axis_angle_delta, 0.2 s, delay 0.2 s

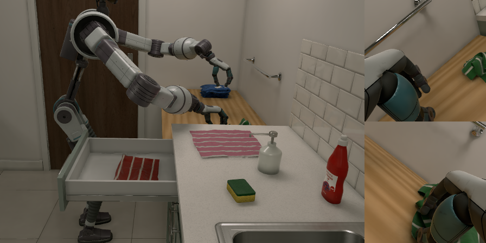R 724 -280 830, 40 3 -92, 91 7 40, 28, tips 21 35 153, 30 83 154, 6 84 154. L 810 -71 1029, 9 -4 -100, -91 40 -9, 30, tips 21 -33 153, 30 -83 155, 6 -83 154. Base. Camera 31 -2035 1503, 25 91 -33, 97 -25 5

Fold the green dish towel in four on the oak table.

right position: -1.5 0.3 -0.3; rotation: 0.16 0.54 -0.82 1.0; gripper: 3.2; thumb: 0.0 -0.4 0.1; index: 0.0 -0.1 0.0; middle: 0.0 -0.1 0.0
left position: 0.0 0.0 0.0; gripper: 3.0; thumb: 0.0 0.0 0.0; index: 0.0 0.0 0.0; middle: 0.0 0.0 0.0
